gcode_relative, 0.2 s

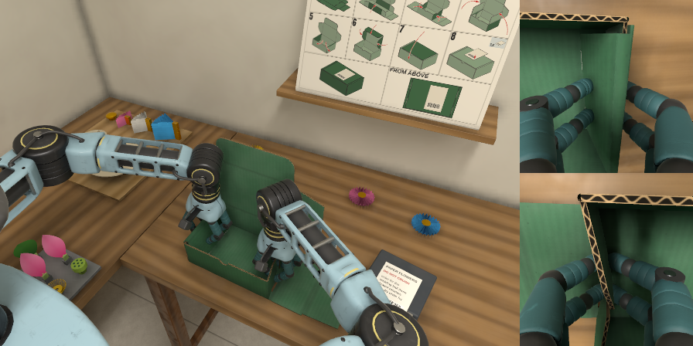R 481 -144 778, -1 0 -100, -1 100 0, 0, tips 18 -6 130, 19 7 126, -19 7 125, -19 -7 125. L 492 50 803, 1 14 -99, 2 99 14, 18, tips 18 14 129, 19 -20 129, -19 -21 130, -19 14 129. Base. Camera 24 -354 1509, 66 36 -66, 45 -89 -3

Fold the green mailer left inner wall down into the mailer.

T2 G91 G1 X-0.2 Y2.7 Z1.9 A-4.4 B-0.1 C-0.1 S1.4
T2 M100 (index) 0.0 3.2 -0.8
T2 M100 (middle) 0.0 3.2 -1.7
T2 M100 (ring) 0.0 -0.9 -1.1
